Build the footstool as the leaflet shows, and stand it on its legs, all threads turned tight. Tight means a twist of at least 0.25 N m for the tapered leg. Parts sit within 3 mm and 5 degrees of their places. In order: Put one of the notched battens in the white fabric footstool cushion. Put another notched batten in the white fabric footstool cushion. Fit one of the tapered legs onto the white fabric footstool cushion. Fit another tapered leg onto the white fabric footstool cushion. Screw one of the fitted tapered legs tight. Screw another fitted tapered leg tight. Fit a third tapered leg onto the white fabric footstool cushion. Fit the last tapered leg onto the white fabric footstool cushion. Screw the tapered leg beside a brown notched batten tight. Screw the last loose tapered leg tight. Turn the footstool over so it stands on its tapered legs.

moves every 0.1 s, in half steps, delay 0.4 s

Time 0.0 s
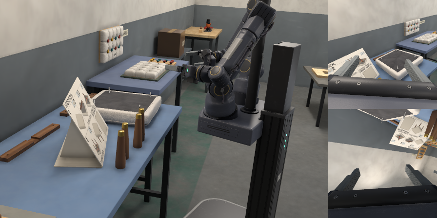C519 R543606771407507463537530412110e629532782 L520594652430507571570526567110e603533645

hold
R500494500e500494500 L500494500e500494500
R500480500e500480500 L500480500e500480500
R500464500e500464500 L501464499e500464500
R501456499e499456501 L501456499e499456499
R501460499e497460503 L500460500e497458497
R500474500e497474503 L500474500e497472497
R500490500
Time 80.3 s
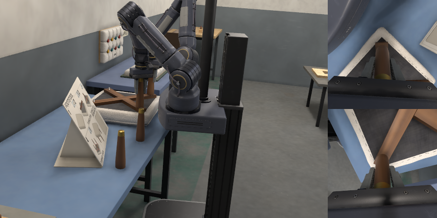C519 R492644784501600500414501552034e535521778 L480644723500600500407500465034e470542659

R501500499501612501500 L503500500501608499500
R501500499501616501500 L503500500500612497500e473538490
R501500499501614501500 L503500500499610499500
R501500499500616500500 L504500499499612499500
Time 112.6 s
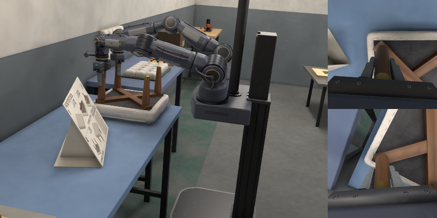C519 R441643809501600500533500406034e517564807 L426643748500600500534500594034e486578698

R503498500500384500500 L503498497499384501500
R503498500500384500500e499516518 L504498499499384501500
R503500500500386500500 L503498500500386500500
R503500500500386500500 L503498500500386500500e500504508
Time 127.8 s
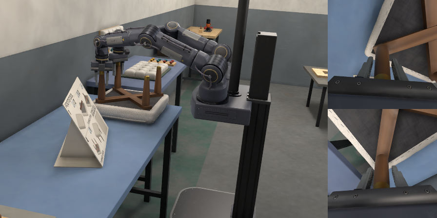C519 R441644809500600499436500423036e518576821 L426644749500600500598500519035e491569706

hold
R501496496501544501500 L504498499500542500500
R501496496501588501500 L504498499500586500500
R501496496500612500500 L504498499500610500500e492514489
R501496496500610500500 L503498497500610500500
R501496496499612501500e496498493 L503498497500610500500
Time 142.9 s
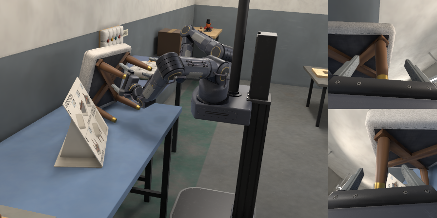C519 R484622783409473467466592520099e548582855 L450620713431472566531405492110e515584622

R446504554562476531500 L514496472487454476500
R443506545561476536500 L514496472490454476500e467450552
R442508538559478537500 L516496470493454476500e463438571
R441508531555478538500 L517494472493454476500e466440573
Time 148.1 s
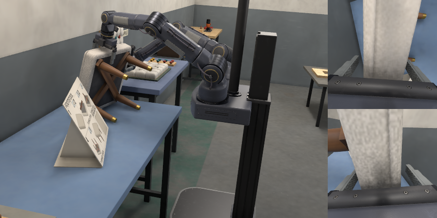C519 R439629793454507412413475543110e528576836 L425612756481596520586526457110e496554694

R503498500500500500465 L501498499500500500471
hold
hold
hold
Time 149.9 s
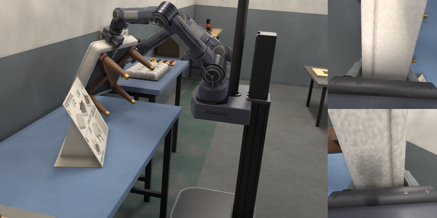C519 R443614789449508414423451541075e535562836 L432600752461586532576550459075e507540678

R528492475515506530500 L530504468517510531500e547476487
R524496479513504527500 L526506475515508527500e537478506
R520498483510504524500 L521508479513506524500e531474531
R517502486510504524500 L520510483511508523500e522478548
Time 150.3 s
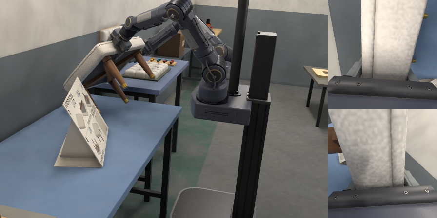C519 R449610783442506419442426535075e543555839 L439599745443567548557574465075e524530664

R517504483510504524500 L520512480511508523500e514484545
R518508479513504527500 L520518477514508525500e490502530
R520514477515506530500 L520530475518508530500
R520522475520506531500 L518540470520510531500
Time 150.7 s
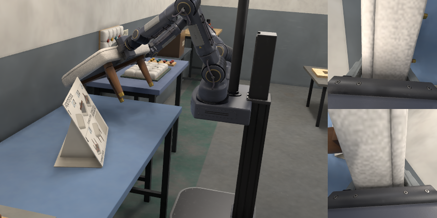C519 R453611779438506422456415529075e546554841 L443603740436552556544585471075e531525669

R520526475520506531500 L517544472520510531500
R520530475520506531500 L516550473521508533500
R520538477521506533500 L516558476521508533500
R517550480518504530500 L513566479520506531500
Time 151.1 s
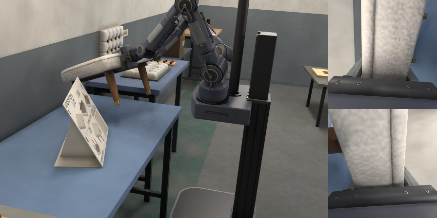C519 R457615775435504424470407520075e546556842 L446609736431535564529593480075e529525673

R513558484514504525500 L510572484515504527500
R509554492507502518500 L507562490510502518500
R504538499503500511500 L504540496
R503518500500500506500 L504520499
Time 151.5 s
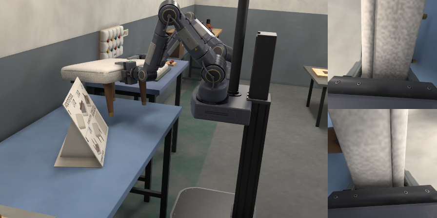C519 R460623770431503428489401506075e544562844 L448621731430512571510599493075e511537674

R501506501
L500506500
hold
R501506501499502499525 L501508499499502499525
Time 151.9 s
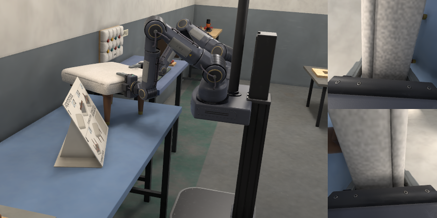C519 R461633768430500428500400500075e539573846 L450633729430500571500600500075e496555674

hold
hold
hold
L500500500
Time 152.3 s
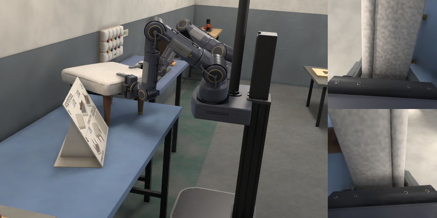C519 R461633768430500428500400500075e538573846 L449633729430500572500600500075e496556674

hold
R507498501 L506498497
R517498511 L516498487
R530500527 L528498472
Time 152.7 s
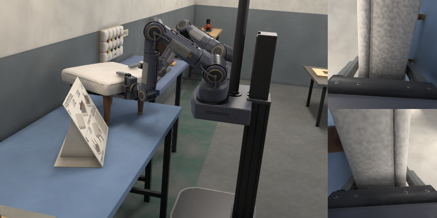C519 R461634768430500429499400500099e538574846 L449634729431501572500600499100e495557675

R549500547 L550498451
R566498564 L565496432
R575494572 L572494425
R573490571 L571490427
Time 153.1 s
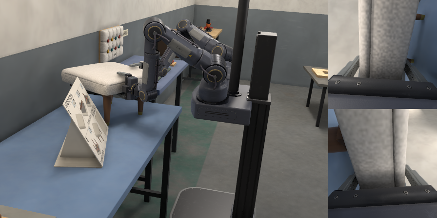C519 R463634770430500429499400501100e539574847 L451634727431501572500600499100e495557674

R561480558 L558480439
R547466544 L547466453501500501500
R530448527 L528446472
R517430514 L516430484
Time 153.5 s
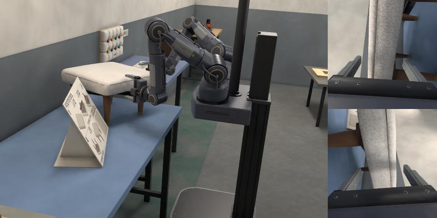C519 R476634783429500429499400501100e549569852 L464634714430501572500600499100e498556666

R508412506 L509412494
R506406503 L506408494
R504420501 L504420496
R504442499 L503442497
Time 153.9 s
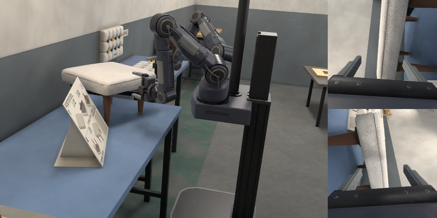C519 R484626792430500429499400501100e560560853 L472626706430500572500600499100e504550660

R501470499 L501470499
hold
hold
hold
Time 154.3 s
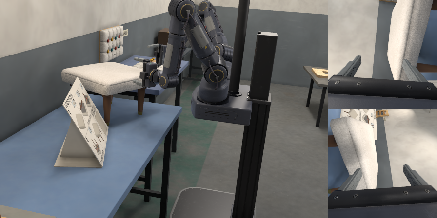C519 R485609792430500429499400501100e568545845 L473609705430500572500600499100e523532660

hold
hold
R501500501
hold
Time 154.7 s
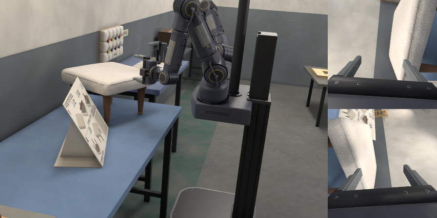C519 R485607792430500429499400501100e570542843 L473607705430500572500600500100e528529660

L503498500
hold
hold
hold
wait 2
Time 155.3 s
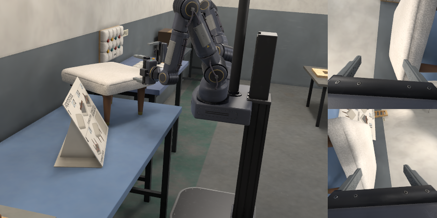C519 R485607793430500429499400501100e570542843 L473607705430500572500600500100e528530660

hold
hold
hold
hold
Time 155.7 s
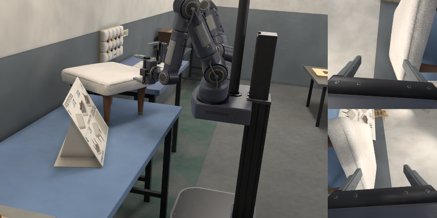C519 R485607793430500429499400501100e570542843 L473606705430500572500600500100e528529660

hold
hold
hold
hold
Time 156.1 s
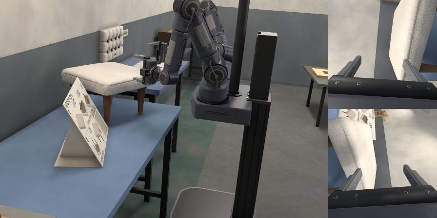C519 R485607793430500429499400501100e570542843 L473606705430500572500600500100e528529660

done
